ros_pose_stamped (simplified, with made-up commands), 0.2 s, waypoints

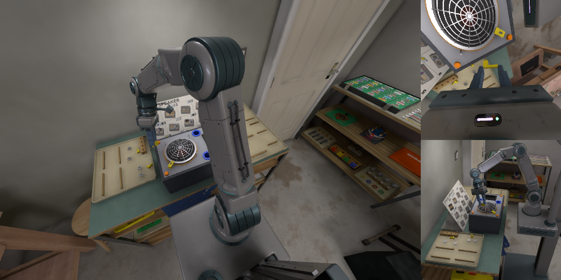R 455 182 1124, -30 19 -93, -89 28 35, 31. Base. Camera -7 118 1600, 58 -27 -77, -42 -91 0
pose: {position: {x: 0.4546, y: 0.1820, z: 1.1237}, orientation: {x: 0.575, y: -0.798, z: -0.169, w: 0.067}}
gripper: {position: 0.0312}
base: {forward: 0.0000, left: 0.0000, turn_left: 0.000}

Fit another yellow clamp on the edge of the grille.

pose: {position: {x: 0.4582, y: 0.1681, z: 1.1286}, orientation: {x: 0.627, y: -0.750, z: -0.208, w: 0.035}}
gripper: {position: 0.0000}
